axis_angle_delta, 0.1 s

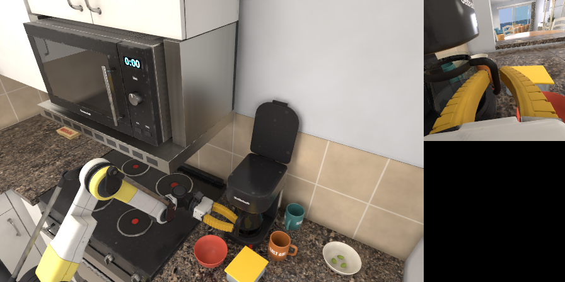R 584 -339 129, 8 -99 -13, -99 -9 5, 22. Camera -66 -647 1015, 70 44 -56, 54 -84 0

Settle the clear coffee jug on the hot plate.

position: 0.2 -1.0 -0.1; rotation: -0.04 -0.22 0.97 0.1; gripper: 2.1
